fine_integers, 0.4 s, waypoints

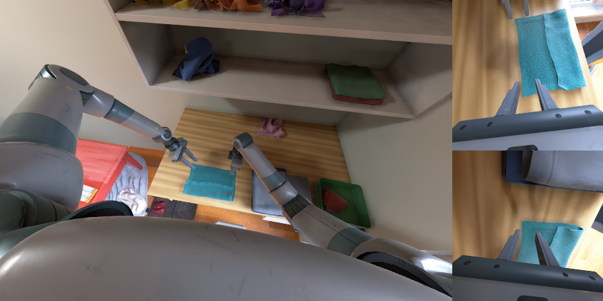R 487 41 850, -8 13 -99, -100 -1 8, 40. L 486 270 850, -5 -44 -90, -100 -1 6, 40. Base. Head 10 58. Camera 125 14 1643, 52 9 -85, 17 -98 0
48735,4052,85007,-21920,21846,2276,4034,48600,27028,84982,19692,-19199,3986,4043,0,0,0,1745,10131

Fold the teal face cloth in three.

49553,4197,81527,-21830,21845,2269,4034,49368,26616,81918,19666,-19453,3635,4043,12,-2,2,1744,10130
